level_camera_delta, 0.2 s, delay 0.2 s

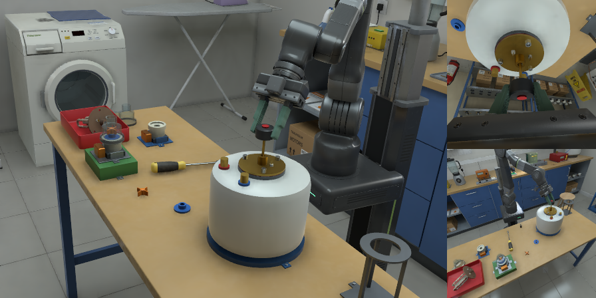R 113 419 1023, -33 81 -49, 84 1 -55, 40. Camera 698, 2 42 91, 100 -5 0

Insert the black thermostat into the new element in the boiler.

R501541500500500500490
